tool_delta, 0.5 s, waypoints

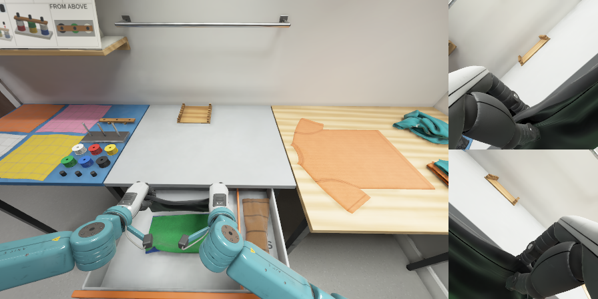R -20 508 282, 0 91 41, 1 -41 91, 0, tips 16 38 125, 23 51 126, 5 51 126. L -236 507 284, 0 91 40, -1 40 -91, 0, tips 15 -38 125, 22 -53 126, 5 -51 127. Base. Head 0 45. Camera 1291, 0 71 71, 100 0 0

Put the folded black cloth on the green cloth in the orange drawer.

R499429529511500500500t501520493i497487495m500494497 L500572529489499500500t502479492i498513494m500507496 B500500500 E500500
